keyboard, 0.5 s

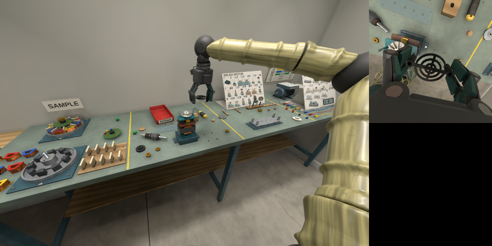R 86 246 609, 0 100 1, 95 -1 32, 84. Base. Head -15 33. Camera 478, 0 54 84, 100 0 0

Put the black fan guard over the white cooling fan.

> a69 f4 s39 x5
